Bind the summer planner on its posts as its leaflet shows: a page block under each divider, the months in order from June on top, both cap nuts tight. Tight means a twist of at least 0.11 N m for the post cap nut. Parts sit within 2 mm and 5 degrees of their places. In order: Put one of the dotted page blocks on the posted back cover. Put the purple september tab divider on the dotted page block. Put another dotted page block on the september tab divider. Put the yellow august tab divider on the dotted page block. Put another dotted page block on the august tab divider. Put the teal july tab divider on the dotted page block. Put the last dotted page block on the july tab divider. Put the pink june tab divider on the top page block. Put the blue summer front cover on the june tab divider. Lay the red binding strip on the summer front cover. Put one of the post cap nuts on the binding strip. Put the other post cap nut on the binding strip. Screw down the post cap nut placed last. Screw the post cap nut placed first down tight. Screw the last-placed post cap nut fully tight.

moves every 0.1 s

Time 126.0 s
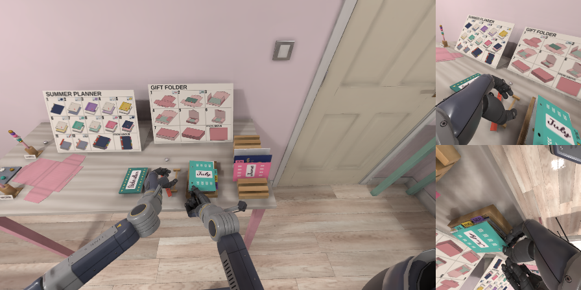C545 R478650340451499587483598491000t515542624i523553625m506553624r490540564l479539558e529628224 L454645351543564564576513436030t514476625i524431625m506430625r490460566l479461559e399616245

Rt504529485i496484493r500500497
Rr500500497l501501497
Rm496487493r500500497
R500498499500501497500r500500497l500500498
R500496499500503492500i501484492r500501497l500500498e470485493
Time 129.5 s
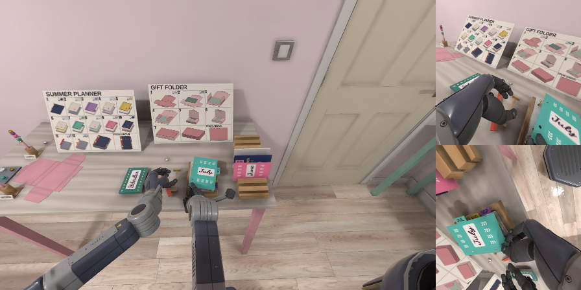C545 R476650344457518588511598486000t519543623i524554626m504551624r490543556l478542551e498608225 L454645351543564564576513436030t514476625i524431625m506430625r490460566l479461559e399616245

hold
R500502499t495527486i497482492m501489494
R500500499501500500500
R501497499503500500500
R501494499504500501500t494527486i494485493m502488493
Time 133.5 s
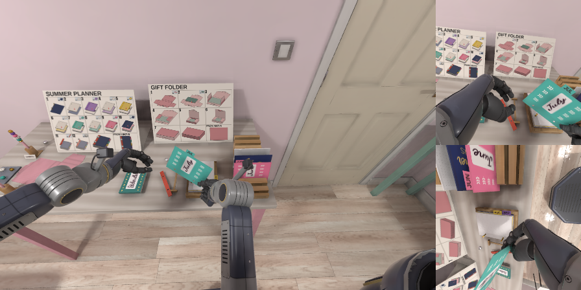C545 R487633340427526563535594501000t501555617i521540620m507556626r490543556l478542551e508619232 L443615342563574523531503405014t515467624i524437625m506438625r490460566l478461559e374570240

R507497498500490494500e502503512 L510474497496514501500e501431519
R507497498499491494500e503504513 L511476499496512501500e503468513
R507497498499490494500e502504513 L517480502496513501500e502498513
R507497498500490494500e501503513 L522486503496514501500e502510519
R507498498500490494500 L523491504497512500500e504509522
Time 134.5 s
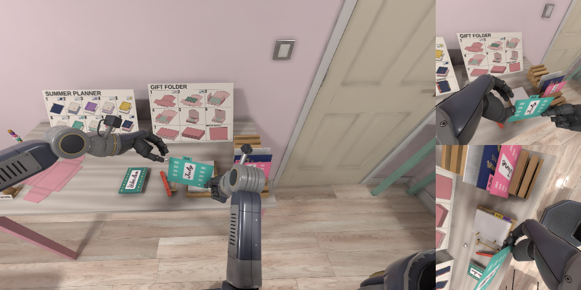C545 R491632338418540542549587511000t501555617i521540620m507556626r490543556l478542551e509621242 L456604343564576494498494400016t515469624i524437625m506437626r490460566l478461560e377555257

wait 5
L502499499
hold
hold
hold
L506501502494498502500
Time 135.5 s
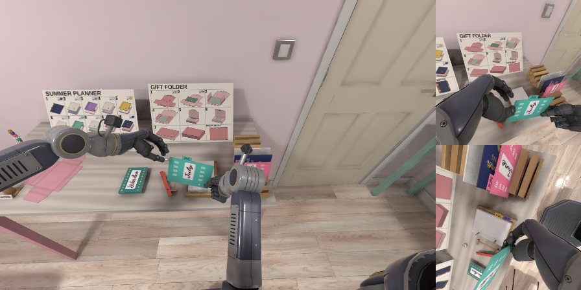C545 R491632338418540542549587511000t501555617i521540620m507556626r490543556l478542551e509621242 L457604343564576494498494400016t515469624i524437625m506437626r490460566l478461560e377555257

L511504505489497504500
L513507503492498503500
L512510498
L510511495
L509511494
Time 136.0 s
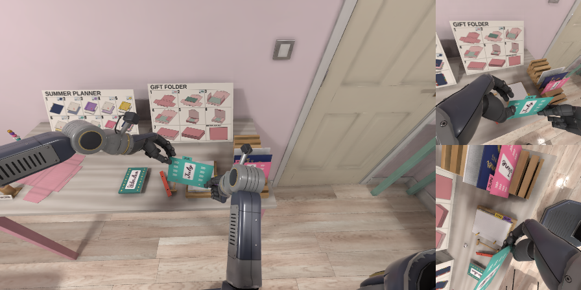C545 R491632337418540542549587511000t501555617i521540620m507556626r490543556l478542551e509621242 L462609344562578488501483401016t515469624i524437625m506437626r490460566l478461560e380551265

L509508496e504497508
L508506497
hold
L502501498
hold
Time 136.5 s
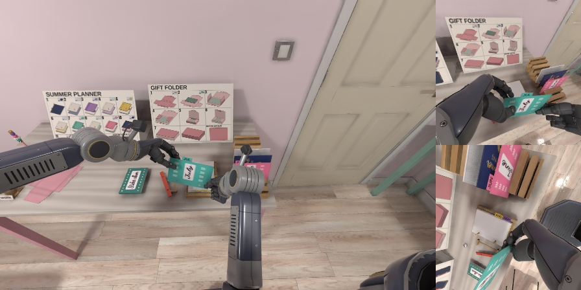C545 R491633338418540542549587511000t501555617i521540620m507556626r490543556l478542551e510621242 L465613342562578488501484401016t515469624i524437625m506437626r490460566l478461560e381551267

hold
Lt500496500i500503500m500505499
Lt500495500i500504500m500505499
Lm500505500
Lt500496500i500504500m500504500
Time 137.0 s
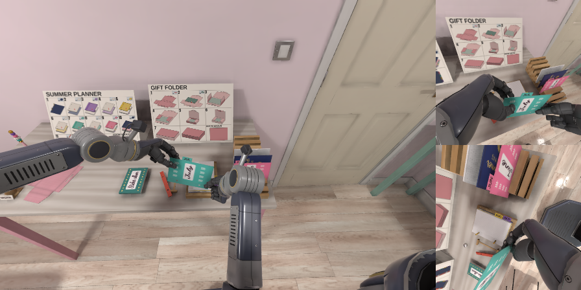C545 R491632338418540542549587511000t501555617i521540620m507556626r490543556l478542551e510621242 L465613342562578488501484401008t515464624i524440625m506442625r490460566l478461560e381551267

Lt500496500i500504500m500504500
Lt500496500i500504500m500505500
Lt500496500i500504500m500504500
Lt500496500i500504500m500504500
Lt500501500i500504500m500499500
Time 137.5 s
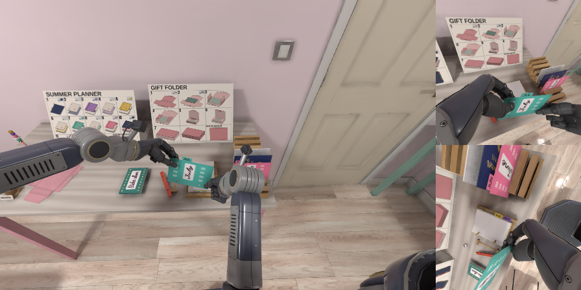C545 R491632338418540542549587511000t501555617i521540620m507556626r490543556l478542551e510621242 L465612343562578488501484401000t515460625i524446625m506447626r490460566l478461560e381551267

Lt501494498i499502499m500503498
Lt502481492i498507497m499509495r500500498l501500498
Lt504470485i497511494m499514492r500500497
Lt504469484i497514493m499515491l501500497
Lr500500497l501500497
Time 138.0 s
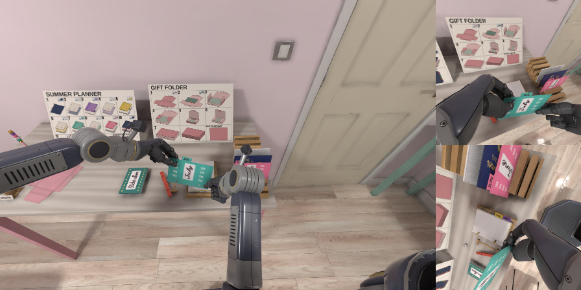C545 R491632338418540542549587511000t501555617i521540620m507556626r490543556l478542551e510621242 L465613342562578488501484401000t514458623i524447625m503448625r490460564l479461558e381551267

Li496513494r500500497
R501499499501500500500t515516493 Lr500500497l501500498
R501500499505498498500t514508497i500502501m498488493r500499502l500499501 Lr500500497l500500498
R501500498510495495500t511492504i502513504m499499497r500499504l501498505
R502501498513494493500t513478507i503520505m500507499r500497507l501498508 Lr500499497l500500498
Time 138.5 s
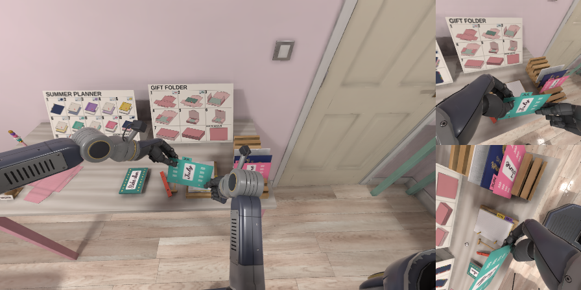C545 R491632338418540542550585517000t501554617i522542621m507556626r490542557l478541551e513624239 L465613342562578488501484401000t514458623i523447625m504448625r490460560l479461554e381551267

R503501497514493493500t514476507i502515503m500508499r500498507
R503501497515493493500t512478505i501513502m499505499r500499505
R504501498515493492500t510486502m499502499r500500502l500500502e538517491 Lt504471485i497515493m501514492r499499498l500499499
R505501498514493492500i500504500m499501499r500500502e543516495
R505500497514493493500t500502500m500499500e546513497
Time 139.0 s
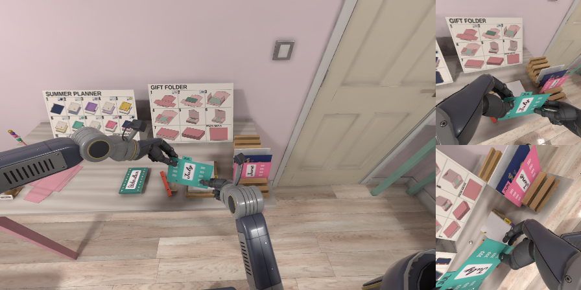C545 R492633337419541542558566548025t518524625i524563626m506565625r490540565l479539559e533632234 L465612343562578488501484401000t515458624i523447625m507448624r490459557l479460552e381550267

R506499497514493493500t497505500e539507494 Li497514493r500498499l500499499
R506499498514493493500t497506499e522501488 Lm497513493
R507499498514493494500e503496479
R509500497514493493500t499502500
R511500497515493492500
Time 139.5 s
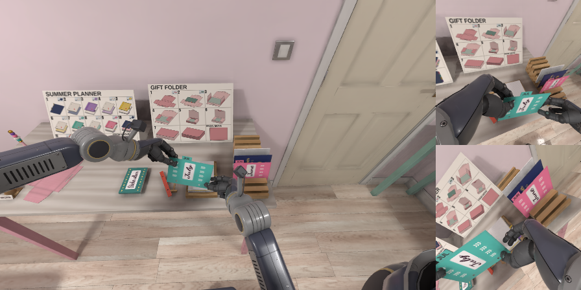C545 R495633336418540542557545569019t516530624i524563625m506564625r490540566l479539560e542632225 L465612343562578488501484401000t515458623i523447625m506448625r490457556l478459551e381550267

R512500497515493492500
R512499498515493493500
R513498499514493493500
R513494501508491494500 Lt503472486m500514492l500499500
R511488503502488496500
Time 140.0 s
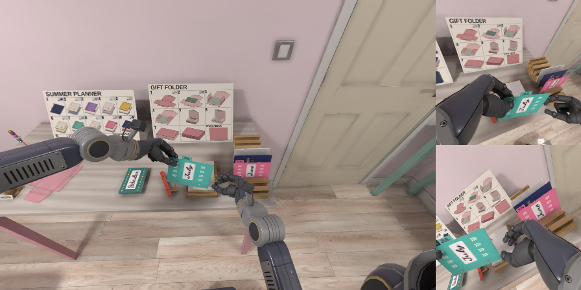C545 R502632336418541539549515586018t515531625i524563625m506564625r490540566l479539560e544630218 L465612343562578488501484401000t515458623i523447625m505448625r490457556l478459551e381550267

R509484505498487497500
R508483505497486497500
R506482505497486497500
R504482505497486498500
R502484504497487498500
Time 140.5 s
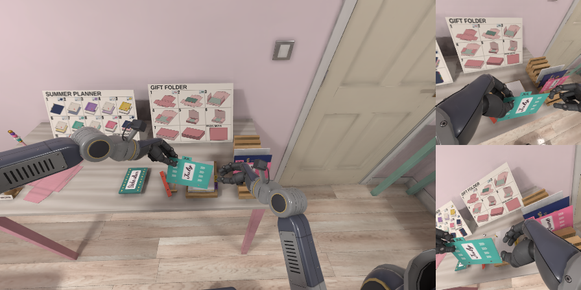C545 R505624338413546517528517595018t515531625i524563625m506564625r490540566l479539560e553635238 L465612343562578488501484401000t514458623i522447625m502448624r490457556l478458551e381550267

R501485503498489497500
R501489502498492498500 Lt502472486m502514492
R501494501499495499500
R501497500
Lm497513493
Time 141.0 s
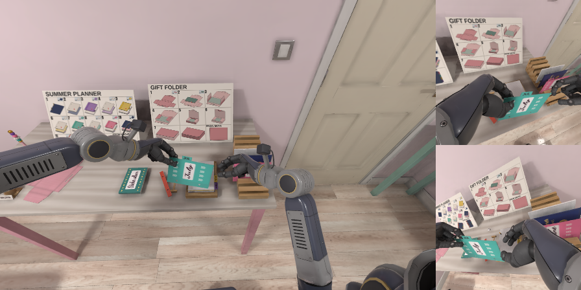C545 R505618339413550502513519597018t515531625i524563625m506564625r490540566l479539560e558635249 L465612342562578488501484401000t515458624i523447624m509448625r490457556l478458551e381550267

hold
hold
hold
R496502504499498502500
R491503508498496504500
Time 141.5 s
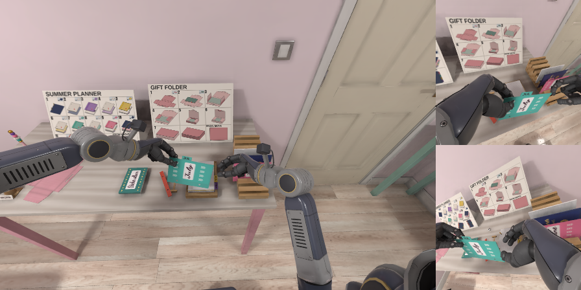C545 R504619340413549501512520597018t515531625i524563625m506564625r490540566l479539560e558635251 L465612343562578488501484401000t515458624i523447624m509448625r490457556l478458551e381550267

R488501506498497503500
R488499501
R487498499
R487497499
R490497499
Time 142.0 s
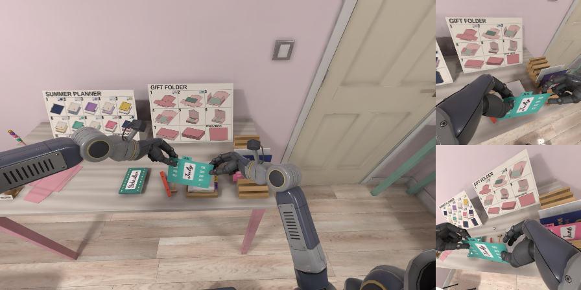C545 R497618341412547497509522597018t515531625i524563625m506564625r490540566l479539560e559635255 L465612342562578488501484401000t515458624i523447624m509448625r490457556l478458551e381550267

R493498500 Li498513494m496514492
hold
R499499499
hold
Li496511495m496515491
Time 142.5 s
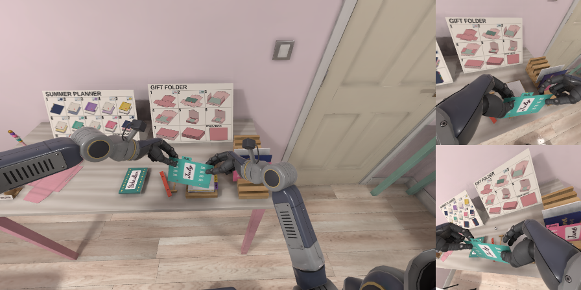C545 R494618341412547497509522597018t515531625i524563625m506564625r490540566l479539560e559634256 L465612342562578488501484401000t515458624i525448624m508448625r490457556l478458551e381550267

Rt500505500i500496500m500496500
Rt500506500m500495500
Rt500506500i500495500m500495500
Rt500506500i500495500m500495500 Lt502472485i498513494
Rt500505500i500495500m500495500
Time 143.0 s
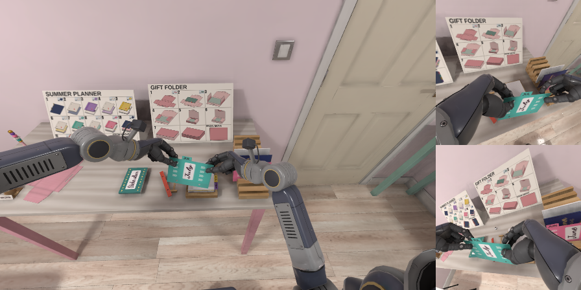C545 R495618341412547497509522597006t515537625i524558625m506558625r490540566l479539560e559634256 L465612342562578488501484401000t515458624i523447625m508448625r490457556l478458551e381550267

Rt500506500i500495500m500495500
Ri500495500m500495500 Lt502472486i496512495
Rt500503499i500498500m500499500
Rt501514495i498495498m499494497r500501499l500500499
Rt503526488i497490495m499489493r500500497l501500497
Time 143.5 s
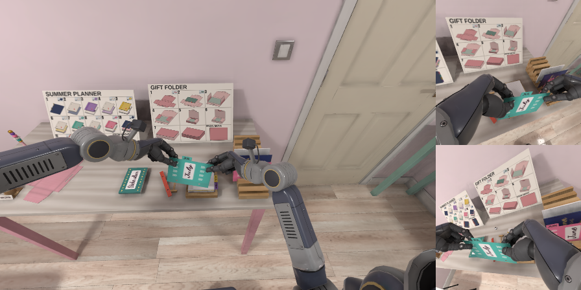C545 R495618341412547497509522597000t515541625i524554626m506554626r490540566l479539560e559634256 L465612342562578488501484401000t515458623i523447625m508448625r490457556l478458551e381550267

Rt504533483i496486493m498485491
Rt504531483r500500497
Rt504531484i497485493m497485491r500500497l501500498
Rr500500497l500500498 Lt502478491i498510496m497512494
Rr500500497l500500498 Lt500492497i499503499m499504498
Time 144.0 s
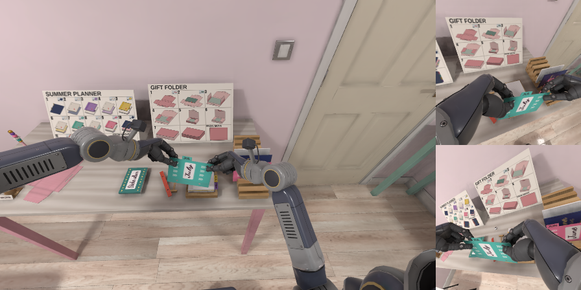C545 R494618341412547497509522597000t515543624i525553625m505553625r490540561l479539556e559634256 L465612342562578488501484401000t515458624i523447625m507448625r490457556l478458551e381550267

Ri495487494r500500497l500500498 Lt500501500i500499500m501499500
Lt501502500i500498500m503498500
Ri495486494r500501497l500501498 Lt500503500i500497500m501497500
Lt500504500i500496500m501496500
Lt500512500i500488500m500487500r500502504l501502502
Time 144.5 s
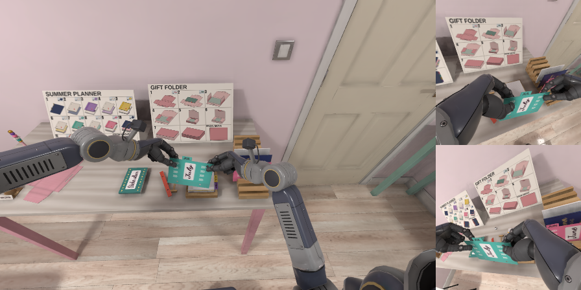C545 R495618341412547497509522597000t515543624i524553625m503553625r490541557l479540553e559634256 L465612342562578488501484401003t515462624i523443625m508444625r490457556l478458551e381550267

Ri496485492r499501499l500501499 Lt500513500i501487500m499486500r500501504l500501503
Lt500511500i501491500r500502507l500501504
Lr500500504l500501503
Rt503531484i494486494r500502499l500501499 Li500499500r500500504l501502504
Lr500500502
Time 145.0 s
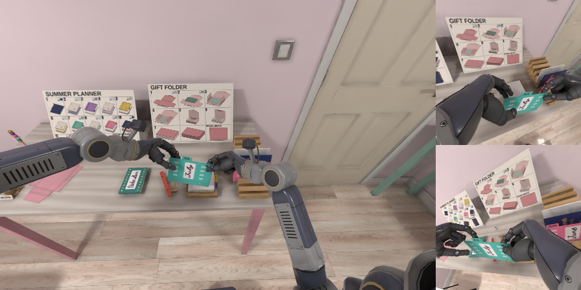C545 R495618341412547497509522597000t515543624i527552624m503553625r490542556l478541552e559634256 L465612342562578488501484401029t515475624i524431625m507430625r490459563l478460556e381550267

Lr500500502l501501503
Ri494485493m502484491
L499499500r500501501
L489496501r500501501l500500501
L479493501
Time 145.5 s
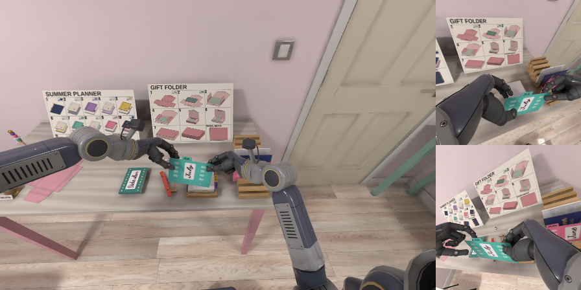C545 R494618341412547497509522597000t515543624i524553625m505553625r490543556l478542551e559634256 L462611343562578488501484401030t515476624i524431625m507430625r490460565l479461559e380551265

L474496501502497500500r500500501
R501500499500501501500 L473502502503493500500e494499483
R501502500496505503500 L477511501505488500500e496490485
R501504501491510506500 L483518501507484499500e499485491
R501504500491511507500 L489519499506485499500e499494495
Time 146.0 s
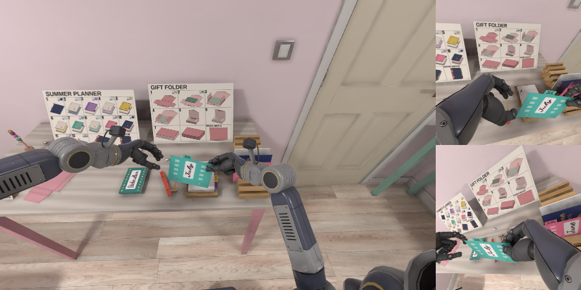C545 R495618342410544500513527595000t515543624i524553625m505553625r490543556l478542551e559635254 L450614345563578501515490402030t515476624i524431625m507430625r490460566l479461560e377549257

R501503500492510506500i495484492m500485492 L492518498505488499500e495523491
R501503500491511506500 L491518499506487499500
R500504501491512507500 L488519500507485499500
R500505501490512508500 L487521501508483499500
R500505500489513508500 L489522501508483499500
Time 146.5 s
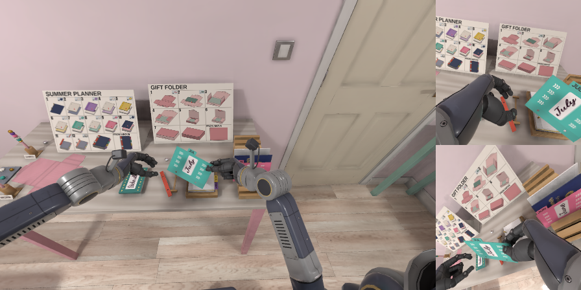C545 R494621343406531515529548583000t515543624i523553625m507553625r490543556l478542551e558635251 L443626346560574530544501410030t515476624i524431625m507430625r490460566l479461560e376579245

R501505501489513507500 L494523502508483499500
R501505501490513508500 L502525502507483499500e541574477
R501506501490513508500 L511525503507483500500e549567483
R500506500489513508500 L521522504506486500500e553557490
R500507500489513508500 L528519504505489500500
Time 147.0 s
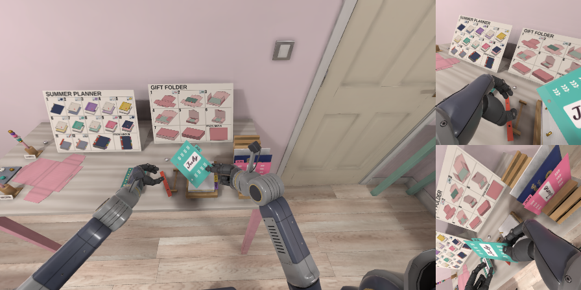C545 R494624345408523533539568561000t515543624i523553625m507553625r490543556l478542551e557635250 L445639349549567556569510428030t515476624i524431625m507430625r490460566l479461560e399617234

R500508500489513508500 L530517503504491500500
R500508499489512508500 L526514502503493500500
R500508499490512507500 L514507501
R499510499490513507500
R499512499489513508500
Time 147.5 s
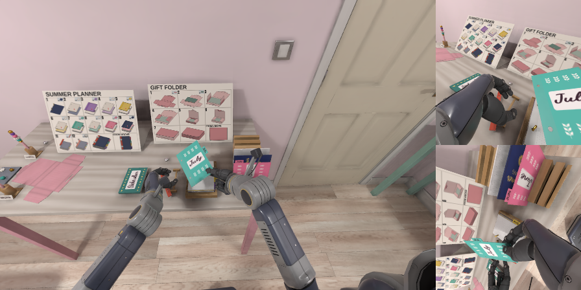C545 R494629346416518551540584536000t515543624i523553625m507553625r490543556l478542551e556635250 L455645351542564564576513436030t515476624i524431625m507430625r490460566l479461560e416628233

R499513498489513508500
R500513498490513508500
R499514498490513508500
R499515498489513508500
R499515498490512507500
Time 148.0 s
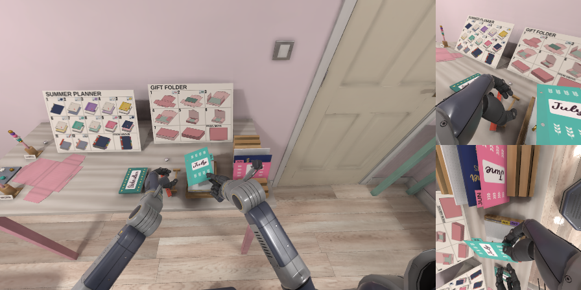C545 R494637346428519567532595508000t515543624i523553625m507553625r490543556l478542551e556635250 L455645351543564564576513436030t515476624i524431625m507430625r490460566l479461560e416628233

R500513499491511507500
R500511499492509506500
R500507498495506504500
R500503498497503502500
R500501499
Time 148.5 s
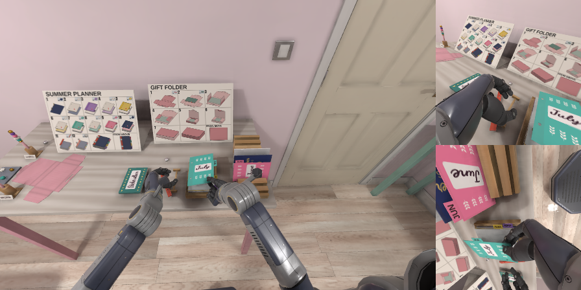C545 R494642346436521574523597492000t515543624i523553625m507553625r490543556l478542551e556635250 L455645351543564564576513436030t515476624i524431625m507430625r490460566l479461560e416628233

hold
hold
R501499499
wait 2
R500503499501501501500
R500507499502501501500
